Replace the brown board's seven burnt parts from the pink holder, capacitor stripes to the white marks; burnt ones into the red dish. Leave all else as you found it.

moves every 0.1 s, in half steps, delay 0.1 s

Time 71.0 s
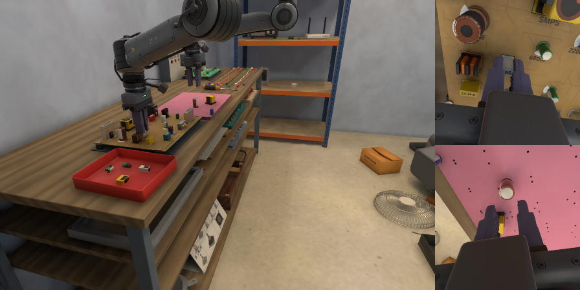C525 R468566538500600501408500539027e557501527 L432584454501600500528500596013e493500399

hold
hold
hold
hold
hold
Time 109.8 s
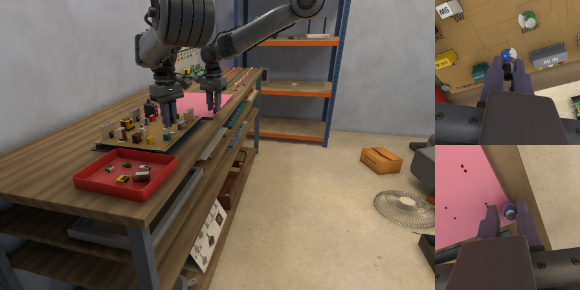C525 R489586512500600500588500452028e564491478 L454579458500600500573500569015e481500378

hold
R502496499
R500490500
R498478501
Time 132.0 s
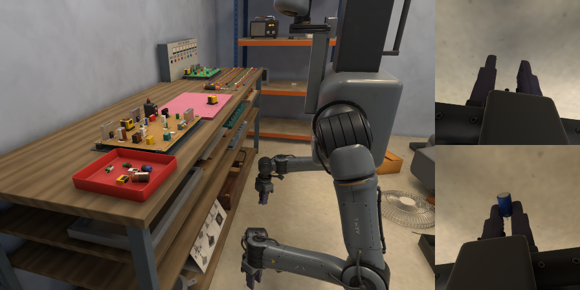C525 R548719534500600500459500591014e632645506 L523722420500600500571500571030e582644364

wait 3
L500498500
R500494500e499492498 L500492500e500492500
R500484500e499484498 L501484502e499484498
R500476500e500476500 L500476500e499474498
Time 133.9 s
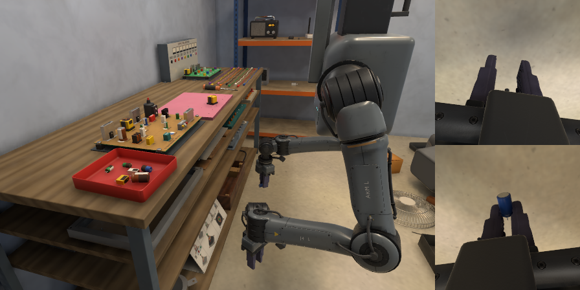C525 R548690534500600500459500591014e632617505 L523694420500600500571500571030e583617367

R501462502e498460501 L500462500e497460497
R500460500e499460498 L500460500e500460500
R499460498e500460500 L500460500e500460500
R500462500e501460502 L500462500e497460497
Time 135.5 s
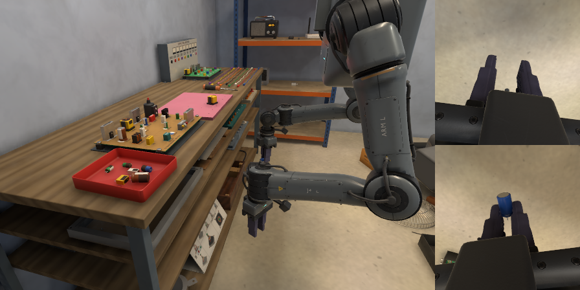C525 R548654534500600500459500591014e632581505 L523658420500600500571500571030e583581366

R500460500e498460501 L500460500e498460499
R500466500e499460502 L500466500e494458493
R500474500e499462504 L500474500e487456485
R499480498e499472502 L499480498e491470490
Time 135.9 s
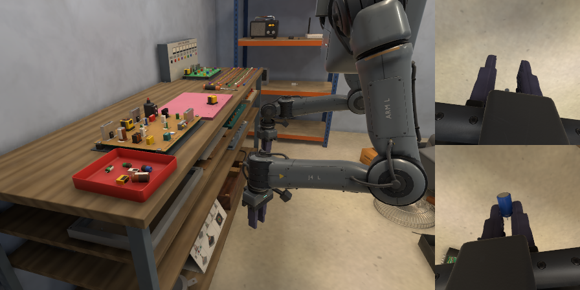C525 R548646534500600500459500591014e632573506 L523650420500600500571500570030e582572365

R499488498e500488500 L499488498e499486498
hold
hold
R501500502
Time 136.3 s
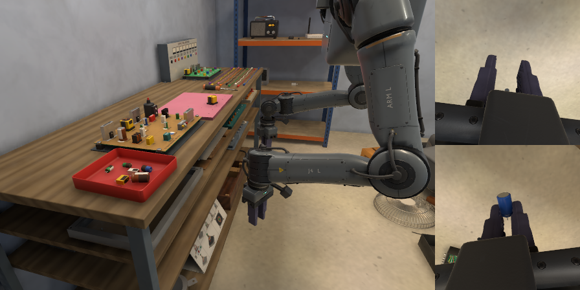C525 R548644534500600500459500591014e632571506 L523648419500600500571500570030e582570364

hold
hold
R500498500
R500492500e499494498 L501494502e500494500
R500484500e499486498 L501484502e500484500
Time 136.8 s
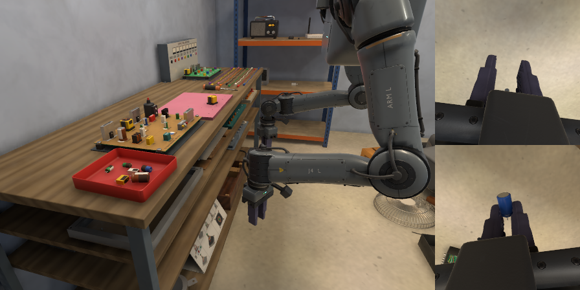C525 R548644534500600500459500591014e632571506 L523648419500600500571500571030e582570365

R500478500e498476501 L500476500e500476500
R500470500e498470501 L500470500e500470500
R500462500e500464500 L500464500e500464500
R500456500e499460498 L500456500e504462505
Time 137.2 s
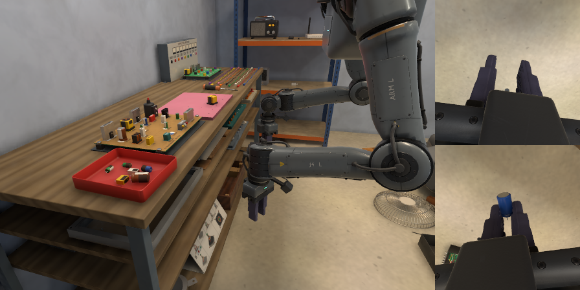C525 R548638534500600500459500591014e632564506 L523642420500600500571500571030e582563365

R500450500e499460496 L500450500e510462512
R500452500e499460496 L500452500e507462510
R500460500e499460498 L500460500e501460502
R499460498e499460498 L500460500e501460502
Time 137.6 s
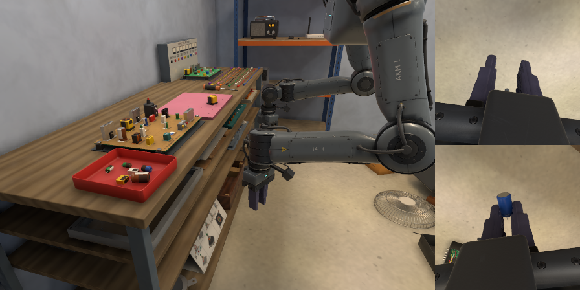C525 R548628534500600500459500591014e632555505 L523631420500600500571500571030e583554366

R499458498e500460500 L499458498e502460501
R500462500e501460502 L500462500e499460498
R501462502e500460500 L500462500e499460498
R500458500e499460498 L500458500e501460502
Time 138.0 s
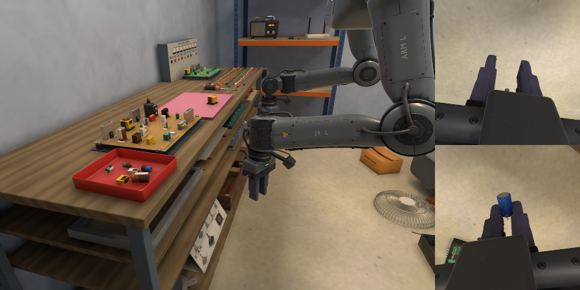C525 R548619534500600500459500591014e632546505 L523623420500600500571500571030e583545366

R500460500e500460500 L500460500e500460500
R500462500e500460500 L500462500e497460497
R500460500e500460500 L500460500e500460500
R499460498e500460500 L500460500e500460500
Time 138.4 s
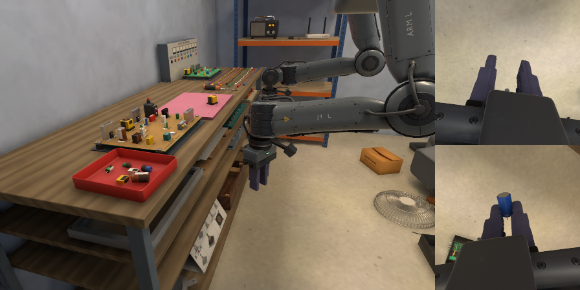C525 R548610534500600500459500591014e632537505 L523614420500600500571500571030e583536367

R500462500e499460502 L500462500e499460498
R500460500e500460500 L500460500e500460500
R501460502e499460498 L500460500e500460500
R500460500e499460498 L500460500e501460502
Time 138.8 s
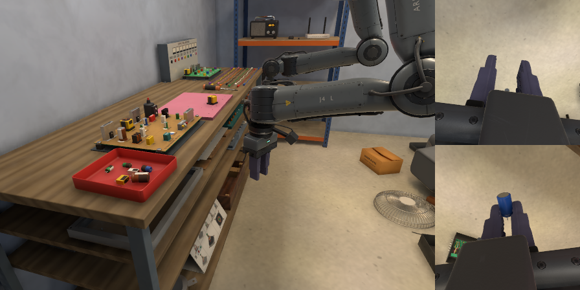C525 R548601534500600500459500591014e632528505 L523604420500600500571500571030e583527366

R500462500e500460500 L500462500e499460498
R500460500e500460500 L500460500e499460498
R500460500e501460502 L500460500e500460500
R500460500e498460501 L500460500e500460500
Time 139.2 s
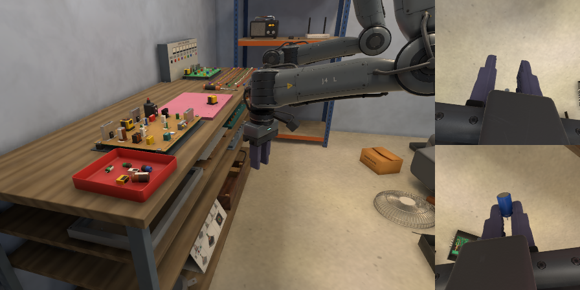C525 R548592534500600500459500591014e632519505 L523596419500600500571500571030e583518366

R500458500e499460498 L500458500e501460502
R500458500e499460498 L500458500e501460502
R499460498e500460500 L500460500e500460500
R500460500e500460500 L500460500e500460500
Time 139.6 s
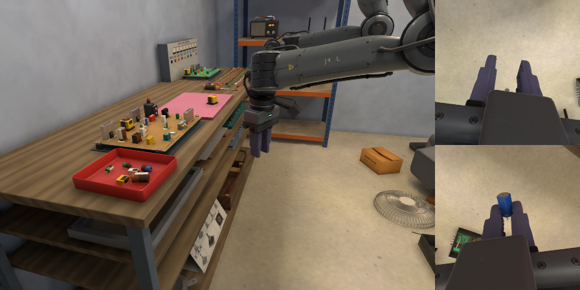C525 R548583534500600500459500591014e632510505 L523586420500600500571500571030e583509367

R500462500e498460501 L500462500e499460498
R500462500e499460502 L500462500e499460496
R501464502e499460502 L500466500e494458493
R500472500e499460502 L500472500e488456487
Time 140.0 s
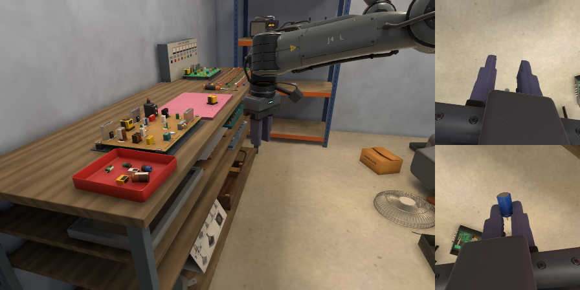C525 R548574534500600500459500591014e632501506 L523578420500600500571500571030e583500366

R500480500e499470502 L500480500e491468490
R499488498e501486502 L500486500e497484497
R501494502 Le502496501
hold
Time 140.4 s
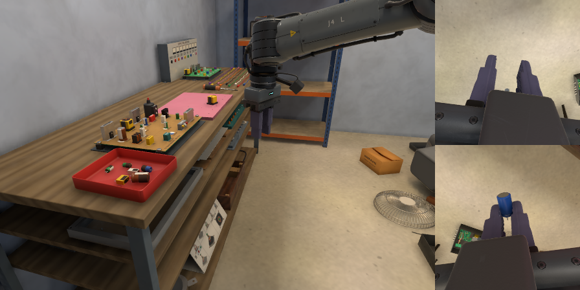C525 R548570534500600500459500591014e632497506 L523574420500600500571500570030e581495364

hold
hold
B504502495
B512508483
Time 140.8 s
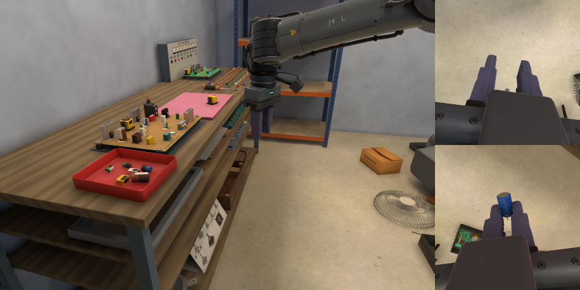C525 R548570534500600500459500591014e631497506 L523574420500600500571500570030e580495364

B523515467
B534521453
B543526442
B548528435
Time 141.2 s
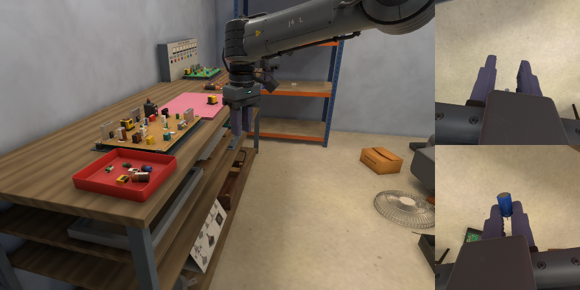C525 R544570535500600500472500596014e622497496 L503574426500600500580500560030e552495363

B549529433
B548528435
B543525441
R502500501499500498500 B535520451
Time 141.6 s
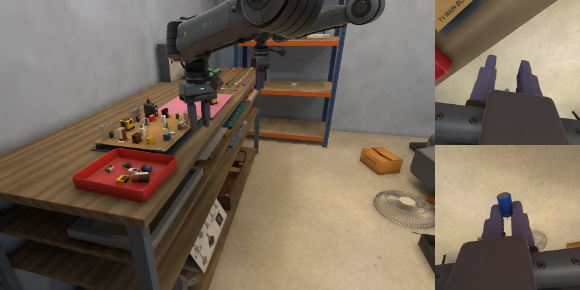C525 R536570538499600500492500600014e606497484 L474574439500600500590500543030e511496368

B525515465
B513508481
hold
R506500498
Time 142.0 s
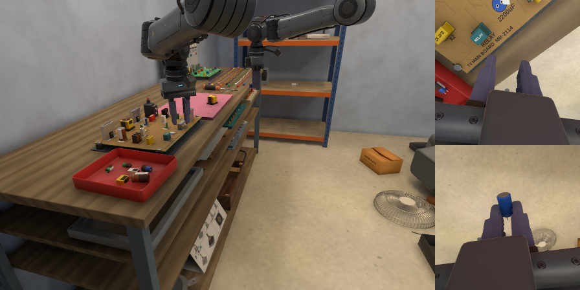C525 R534570540500600500499500600014e600497481 L466574445500600500593500536030e498496372

hold
hold
hold
hold
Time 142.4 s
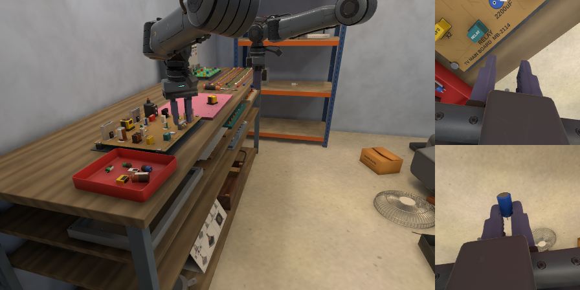C525 R535570540500600500499500600014e600497481 L467574445500600500593500536030e498496371

hold
hold
R493488496501500504500 L500486506502488499500
R484478488503498510500 L502468514502474499500
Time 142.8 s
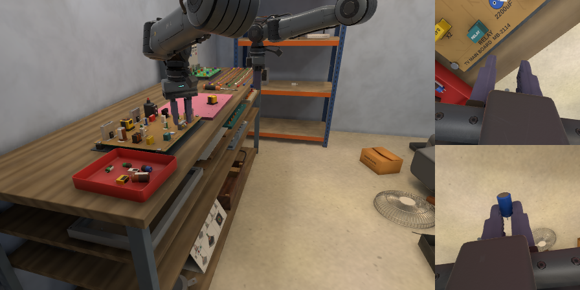C525 R534569540499600500499500600014e600496480 L466572446500600501592500540030e500496372

R468482476504496522500 L506446521504456499500
R451490464507494533500 L506428529506440500500
R438494455511494540500 L506420529504430499500
R430496449512494544500 L505414532503426497500
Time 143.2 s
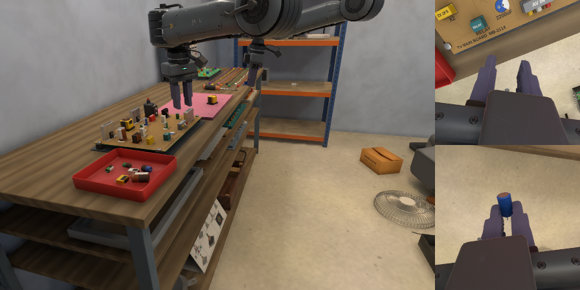C525 R524566532477597505496494600014e602493471 L468558451499600505567497574030e525497391

R423494449513494548500e514474454 L504430536505422496500e554486543
R422494445512492551500 L504458536507422496500
R423494438510492551500 L503480532507422496500
R426492444510492549500e511488489 L504494538509422493500
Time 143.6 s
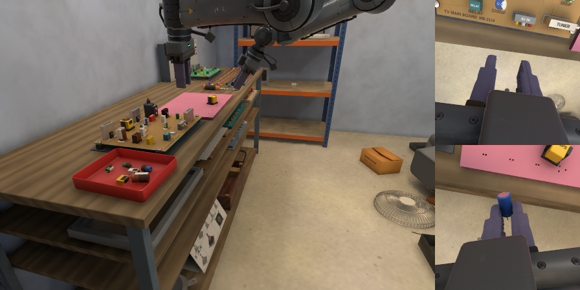C525 R507565520443581511495483598014e605488462 L469547459499600509513491599030e531496395

R426490444508492550500e518500514 L505500540509424493500
R426490442506492552500e512508520 L504500538508424492500
R428490441504492553500e493514519 L506500536507422490500
R430488441504490553500e477520523 L506500538509422489500
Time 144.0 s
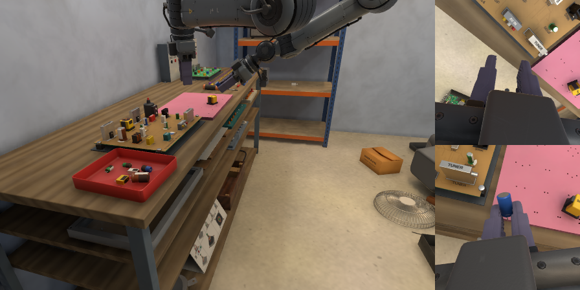C525 R491563507415553510497477597014e606489465 L470547468498599514454487588030e525498391

R430488441502490553500e467526532 L504498536509424489500
R431488440500490554500e455534541 L504498536509424487500
R437488445500490552500e445536549 L504500536509424487500
R442486448501492549500 L506500538508424485500
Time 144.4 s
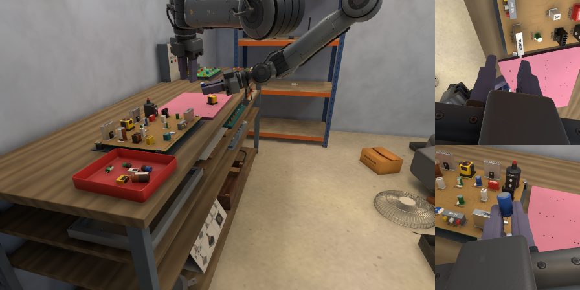C525 R476560494401514503499476597014e596496473 L471547476497598519412489546030e519499389

R456488462502496537500 L506498536510426485500
R476494480502498520500 L506500536510426485500
R491498490502498508500 L506500529506440486500
L503500520506460490500
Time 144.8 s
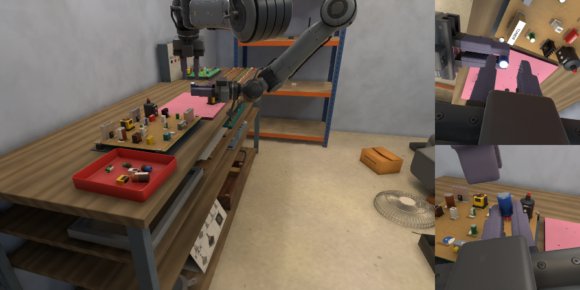C525 R470558488400495501502475597014e587499480 L472547484497597524400499494030e515500390

R500500500500500500500 L501500510503480495500
L501500502
L500498500500500500500
L500500500
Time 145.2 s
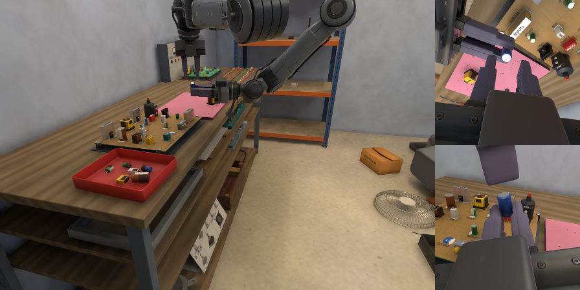C525 R470558488400495501502475597014e587499480 L472547485497597525401501484030e514500391

hold
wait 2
R502500499
hold
R502500501
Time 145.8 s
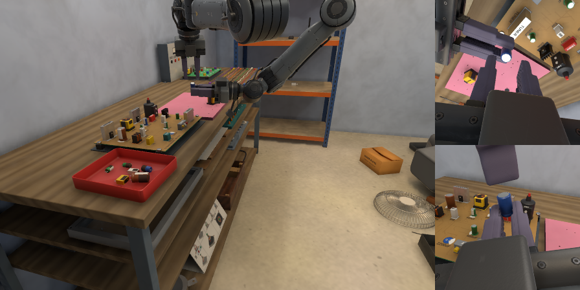C525 R470558488400495501502475597014e587499480 L472547485497597525401501485030e514500391

hold
hold
L502506501
L505514503
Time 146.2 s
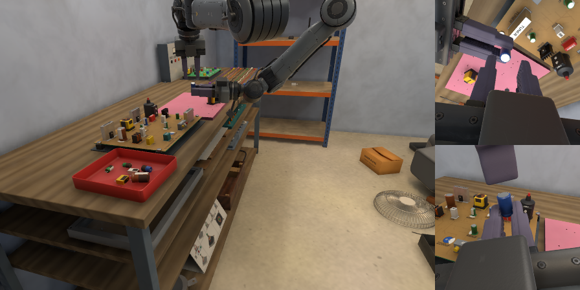C525 R470558488400495501502475597014e587499480 L472548485497597525401501485030e514500391

L502524508
L499532511e508502514
L500528508e513500517
L501518504500500500470e508500508
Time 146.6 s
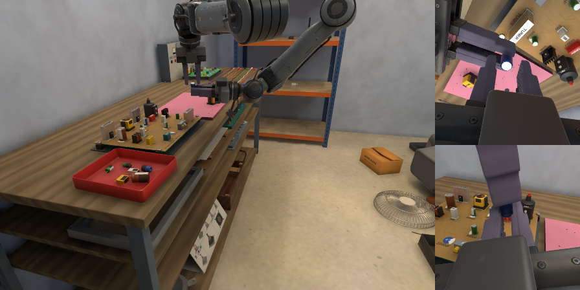C525 R470558488400495501502475597014e587499480 L473554487497597525401501485030e515500393

R499500498 L498508501e501500502
hold
hold
hold
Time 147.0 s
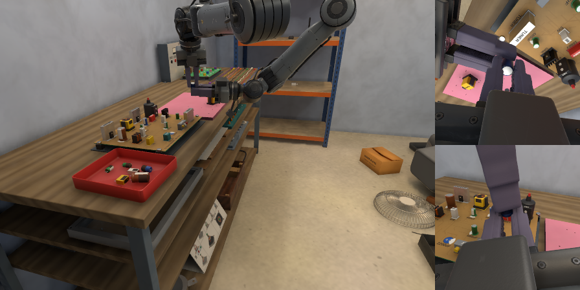C525 R470558488400495501502475597014e587499480 L472555487497597525401501485015e516500393

hold
R500500500500500500514
hold
hold
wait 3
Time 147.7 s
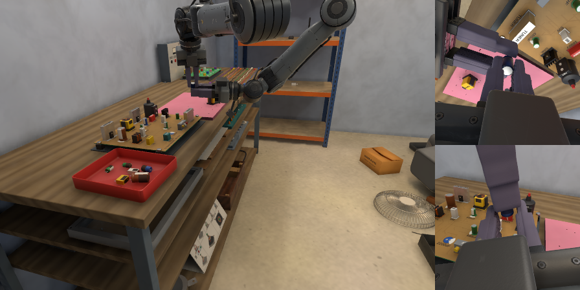C525 R470558488400495501502475597028e587499480 L472555487497597525401501485015e515500393

hold
R506500500 L499496498
R515500500 L501490498
R529502498 L503488497
R541502499 L501488496
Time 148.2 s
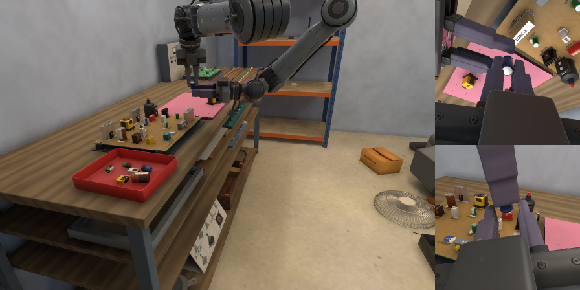C525 R472558488400495501502475597028e590499480 L473553487497597525401501485015e515500392

R548502501 L499490496
R548504501498500499500
R543506507492500488500 L497500497499504502500
R540508516485500475500 L493502491497514503500
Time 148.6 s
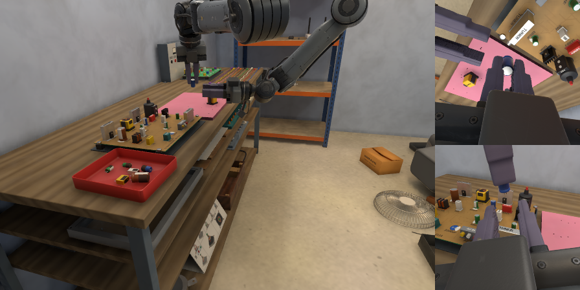C525 R483559488400498501501476597028e599496477 L472551486497597525401501485015e514500392

R532510526477502463500 L485500475494538508500
R529512536472504452500 L474500459489562513500
R529514538469508448500e518470447 L467502449485574514500
R529514538471512448500 L465502449485578513500
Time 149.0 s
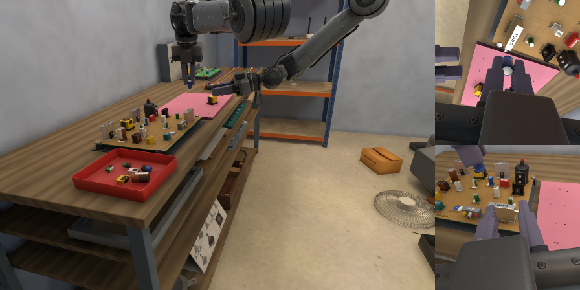C525 R490562495404529500499494600028e606489467 L468552479497598519402493520015e515500390

R532514539472514445500 L467508449484580511500
R534512538472516445500 L467520449486578508500
R535512536474520445500e500500500 L467548449485578506500
R535512538477522446500e492508508 L467574449485578504500
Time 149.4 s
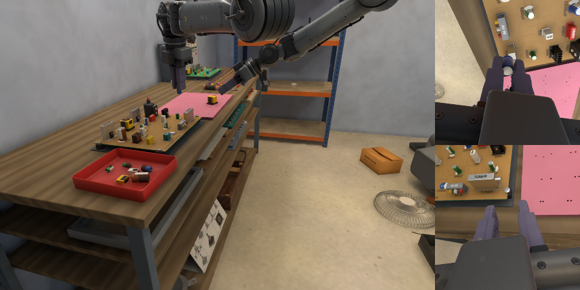C525 R497564504424565501513514598028e606487462 L461555468499600509433493573015e516500391

R536510540479524446500e484516517 L469584455488574503500
R535508536483524445500e484524531 L473580462490562501500
R537508537485526446500e482530549 L483564478494536500500
R537506537487528446500 L494544493498512501500
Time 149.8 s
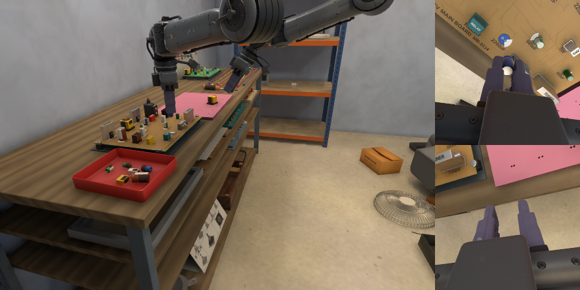C525 R505566512457590500538517591028e602492469 L455573458500600500478500597015e508501389

R537506535491528446500 L500530500
R536506532494526450500 L500522500
R528508525496518464500 L501516502
R516512514498510480500 L501510502
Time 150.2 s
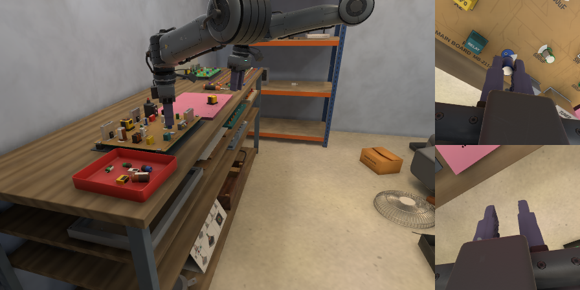C525 R513567520494600500560504580028e600499491 L454580458500600500480500598015e505501388

R507510504499504490500 L501506498
L501502498
hold
hold
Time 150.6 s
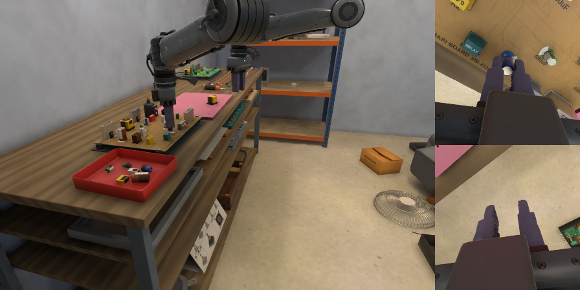C525 R514568521500600499563500578028e599500494 L454581458500600500480500598015e505501388

L500502500500502500500
L502504499
L500506500
L500510500
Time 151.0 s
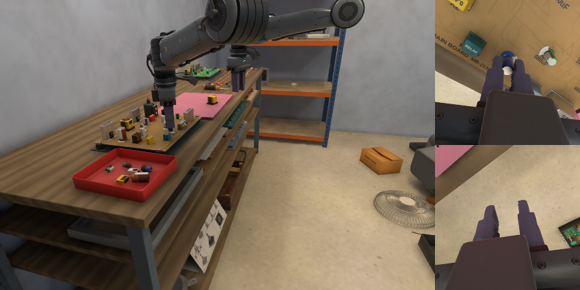C525 R514568521500600499563500578028e599500494 L455582458500600500481500598015e504501388

L500508500
L500506500
hold
hold
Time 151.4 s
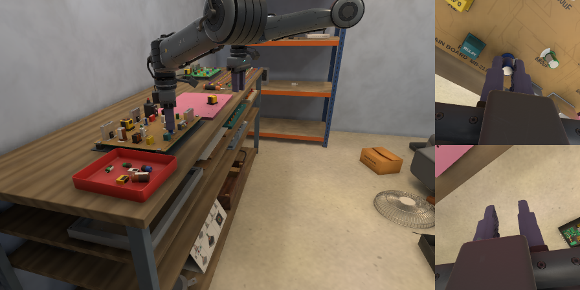C525 R514568521500600499563500578028e599500494 L455583458500600500481500598015e504501388

hold
L500502500
L500504500
L500506500
L500506500501500498513
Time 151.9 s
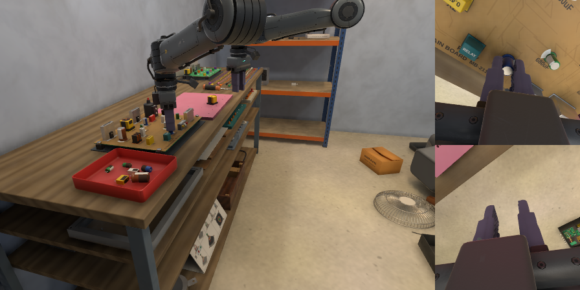C525 R514568521500600499563500578028e599500494 L455584458500600500481500598015e503501388

hold
L500506500500500500500
hold
L498496501
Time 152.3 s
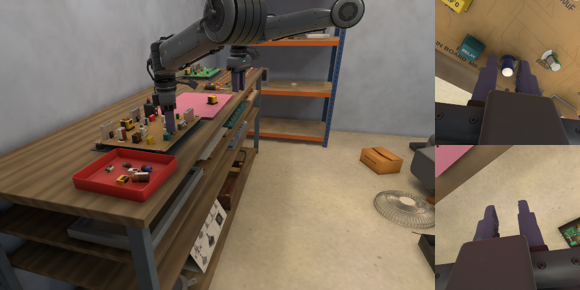C525 R514569521500600499563500578028e599500494 L455585458501600500481500598028e503501389

L500482500
L494468502500502500526
L467460509500512500500
L435460520500524500500
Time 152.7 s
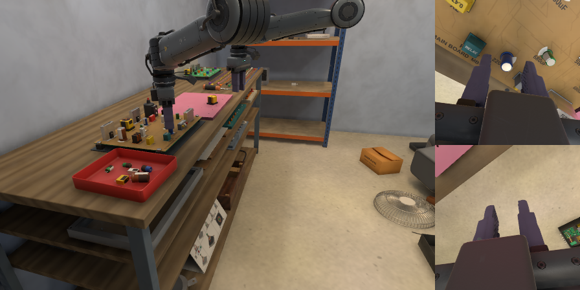C525 R515569521500600499563500578028e599500494 L452578458500600500485500599054e505501391

L405474531500532500500
L389492535500538500500
L381498535500540500500
L385498534500538500500
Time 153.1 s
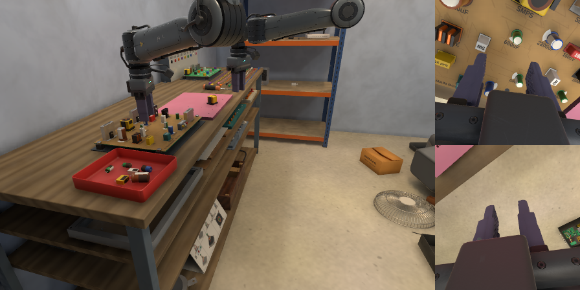C525 R514568521500600499563500578028e599500494 L428575465501600500512500599054e490503406

L414498526501530502500
L446500515501520502500
L476502505e467490507
L494500502500502500500
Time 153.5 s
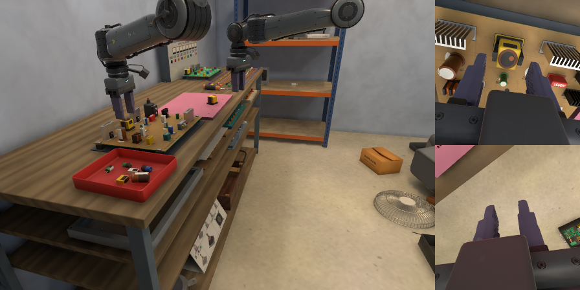C525 R514568521500600499563500578028e599499494 L414575469500600500528500596054e476500412

hold
hold
hold
hold
L500506500
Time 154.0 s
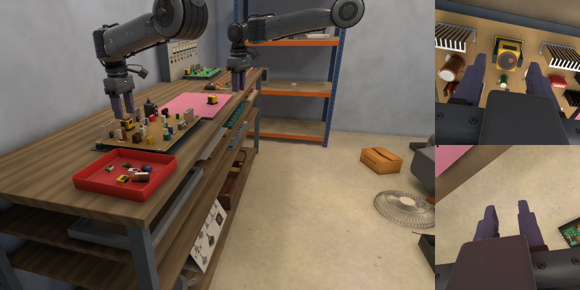C525 R514568521500600499563500578028e599499494 L414575469500600500529500596054e476500411

L500516500
L500528500
L500536500
L500530500
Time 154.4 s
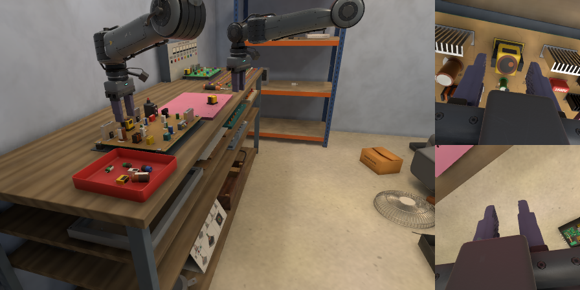C525 R514568521500600499563500578028e599499494 L414580469500600500529500596054e473499411

L498518501
hold
L500502500
L502500499500500500460
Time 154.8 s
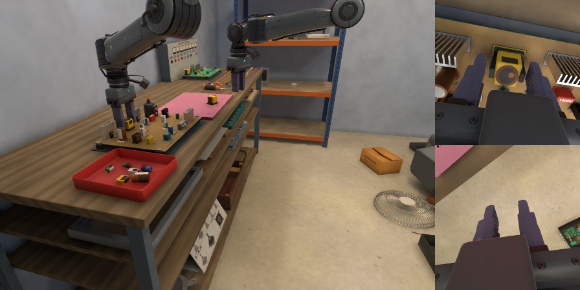C525 R514568521500600499563500578028e599499494 L414583469500600500528500596054e472498411

L502500499500500500460
L500500500500500500460
hold
hold
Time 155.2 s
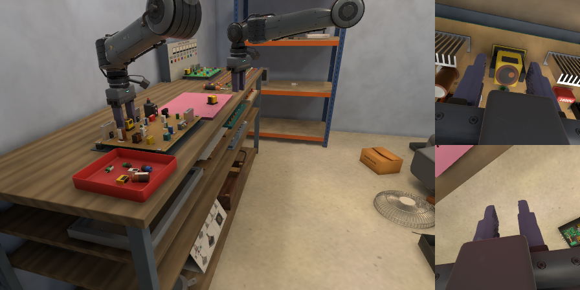C525 R514568521500600499563500578028e599499494 L414583469500600500529500596042e472499411

L500500500500500500460
L500500500500500500490
L500494500500500500490
L500488500500500500490
L500478500
